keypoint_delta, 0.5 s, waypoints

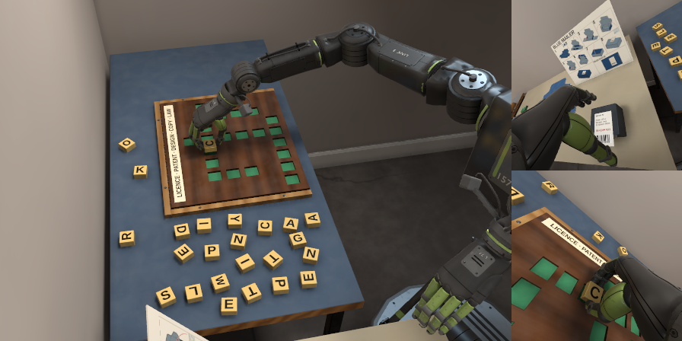R -123 969 1068, -1 100 0, -98 -1 -20, 29, tips 15 25 124, 24 69 125, 6 69 125, -10 43 56, -22 42 51. L 330 794 476, -1 100 0, 85 1 53, 96, tips 15 12 123, 21 -106 124, 4 -106 125, -13 -107 122, -28 -104 102. Base. Camera 1016, 0 71 70, 100 0 0

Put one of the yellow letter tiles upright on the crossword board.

R500508500486499496515499502t501516496i499492498m500492497r500500500l500500500
